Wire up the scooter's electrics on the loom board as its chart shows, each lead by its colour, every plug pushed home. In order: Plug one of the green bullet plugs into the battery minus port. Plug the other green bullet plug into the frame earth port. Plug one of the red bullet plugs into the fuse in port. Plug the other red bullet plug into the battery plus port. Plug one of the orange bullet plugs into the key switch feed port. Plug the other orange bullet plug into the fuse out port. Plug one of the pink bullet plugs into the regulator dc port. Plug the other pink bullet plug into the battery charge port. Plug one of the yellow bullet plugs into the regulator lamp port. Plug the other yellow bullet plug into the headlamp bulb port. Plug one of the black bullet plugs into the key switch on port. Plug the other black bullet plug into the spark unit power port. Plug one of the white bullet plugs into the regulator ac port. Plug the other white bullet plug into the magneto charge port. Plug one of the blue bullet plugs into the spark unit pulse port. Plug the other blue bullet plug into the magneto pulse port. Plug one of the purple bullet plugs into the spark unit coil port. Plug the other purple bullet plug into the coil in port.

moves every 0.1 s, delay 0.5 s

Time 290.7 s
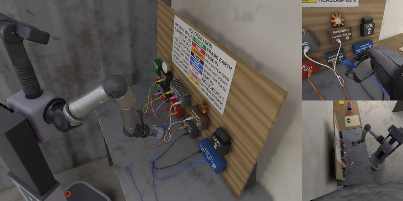C540 R521722454543560567586497448002t514527590i515547592m505538553r492537547e470627422

R522493499493520511500t501507497i501493496
R521494500494518510500
R518496500495516508500i501494496e480523565
R516496504497513506500t501506498i501495497e484525554
R515496506499510504500t501504498i501497498r500499501e493520532
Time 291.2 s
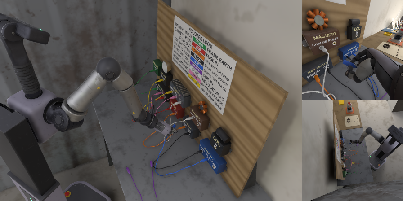C540 R532719450552575542564498423003t514527591i515547592m505538553r492537547e462622441

R514497505500508503500t500503499m500500501r500499502e502512512
R514498504500508502500m500499502
R515500502499510503500r500499502
R520501504499512503500
R523502506500513503500
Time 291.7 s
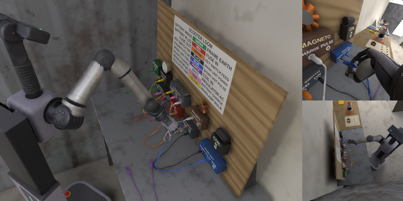C540 R540718449550583526547498412003t515527590i515547592m505538553r492536547e455629464

R519502506500511502500
hold
Rm500500501
hold
R499499500500500500500
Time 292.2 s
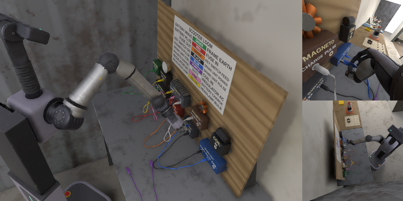C540 R547718451550584519536499407002t514527591i516547592m505537555r492535549e462631457

hold
hold
hold
R502499499499501503500
R505499499498503505500
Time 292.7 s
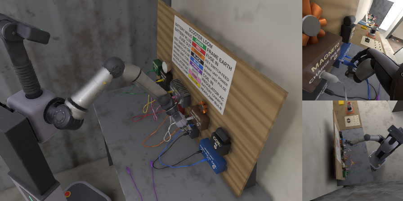C540 R550718452551585515530500405002t514527591i516547592m505537556r492535549e465633455

R507499499498503506500
R507499501
R505499502
R503499502
R503499502
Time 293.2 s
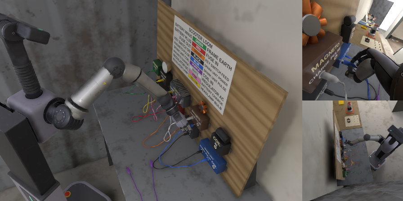C540 R551719452549586514529499404002t514527591i516547592m505537556r492535549e467633454

R503499502
R504499502500500499500
R503498503
hold
R501498502
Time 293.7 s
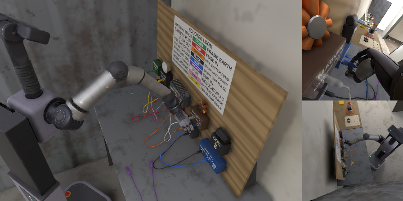C540 R553719452546588512527499404002t514527591i516547592m505537556r492535549e469635452

Rt502504498
Rt502505498i501495498
Rt502506498m500501499r500501499
Ri501494498m500501498r500501498
Rt501507498i500493497
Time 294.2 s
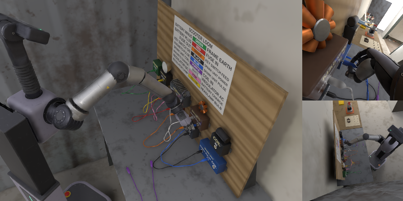C540 R554718453546588512527499404002t514527590i516547592m505537556r492535549e470636452

Rt501507497m500500498
R500499501501499498500t502509496i501491495m500500499
R500499501503499491500t503517490i503484489m500500501r500500501
R500499500505499483500t505524484i506478482m500500501
R500500500506500476500r499500500e475513550
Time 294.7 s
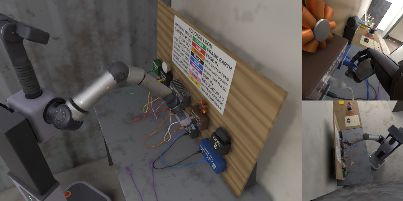C540 R554718453546588512527499404002t514528590i515547592m505538554r492536548e470636452

R500500501507500474500t505525483m500500499r500500499
R501499503506500481500
R502498505i506478482
R505498506502500495500
R506499506t506525482i506477480
